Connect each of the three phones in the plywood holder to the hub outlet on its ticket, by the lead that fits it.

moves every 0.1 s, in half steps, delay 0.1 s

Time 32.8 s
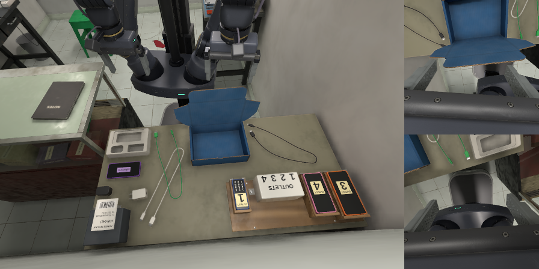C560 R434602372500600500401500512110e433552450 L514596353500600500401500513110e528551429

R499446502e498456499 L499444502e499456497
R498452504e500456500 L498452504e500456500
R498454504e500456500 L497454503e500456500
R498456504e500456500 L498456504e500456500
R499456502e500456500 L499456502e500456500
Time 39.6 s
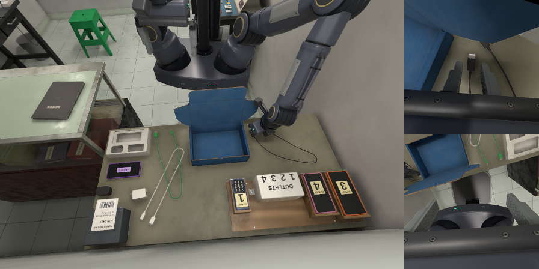C560 R474578360500600500401500513110e473526438 L550676356485594531590500543028e576554373

L501536503500502500500
L502542501
L500532500
L499518502
hold
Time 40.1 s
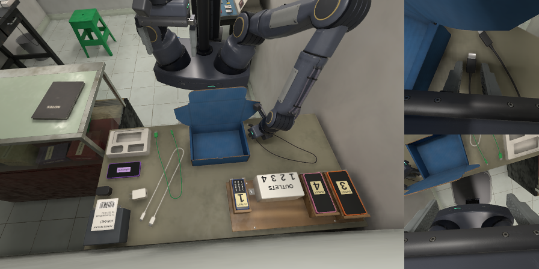C560 R475578360500600500401500513110e473526438 L550684356486594531591500542028e577559369

hold
L498498504500500500472
hold
L497498501
hold
hold
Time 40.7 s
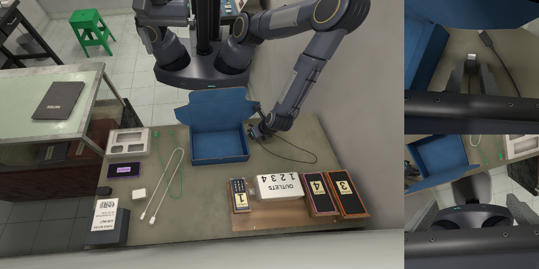C560 R474578360500600500401500513110e473526438 L550685356486594531591500542017e577560368

hold
hold
hold
L499476502498494499500
L500454500498486499500
L499440497500468500500
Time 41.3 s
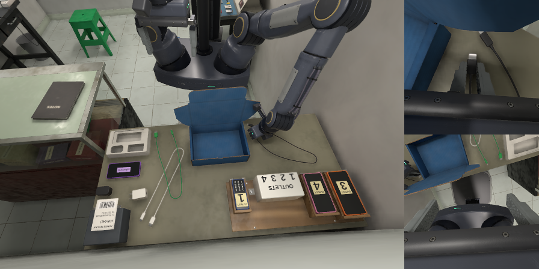C560 R475578360500600500401500513110e473526438 L550682355485594530590500544015e577559369

L497440497502450501500
L498440495500440500500
L497442492500440500500
L498444490500438500500
L499450488500438500500
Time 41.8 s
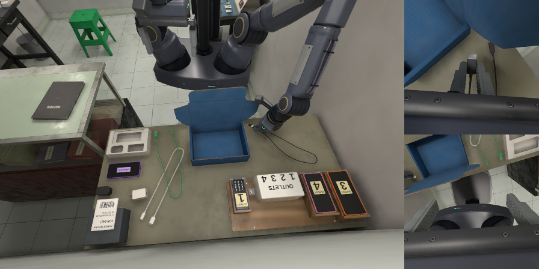C560 R474578360500600500401500513110e473526438 L550667353473594521561500579015e579547381

L496458479500438500500
L495470467500438500500
L494484455500438500500e488490503
L494494449500440500500e485496493
L494498445499438502500e483500488
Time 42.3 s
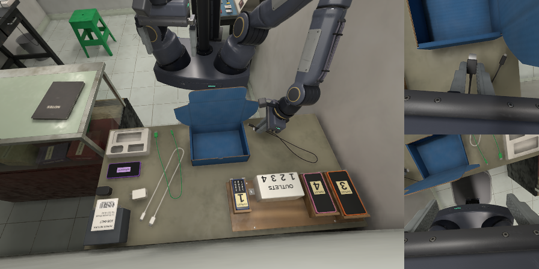C560 R474578360500600500401500513110e473526438 L549659345466594504510500599015e578541389

L495498443497438501500e484502486
L494498445498440499500
L492498444500440500500
L494498445500440500500
L497498444498438499500
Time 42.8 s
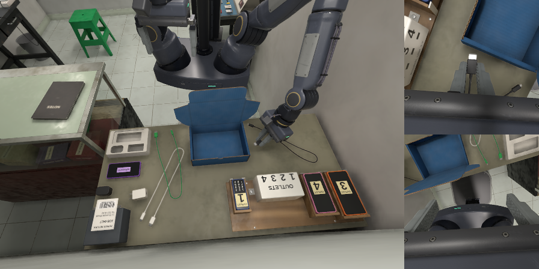C560 R474578360500600500401500513110e473526438 L548660332468594487462500592015e573541385

L493498447498438499500
L493498447500438500500
L493502447500438500500
L495510452500438500500
L496520461498438499500
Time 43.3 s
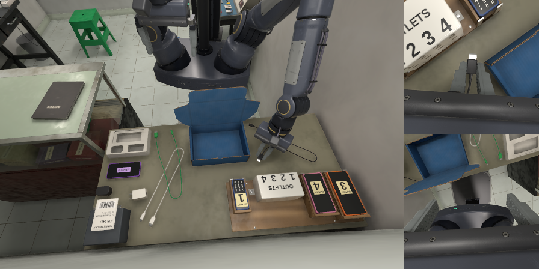C560 R474578360500600500401500513110e473526438 L547660316481594471416500554015e562541379

L497532472498438499500
L498544479500438500500
L500548485500442500500
L500538491500454500500
L500528496498466499500
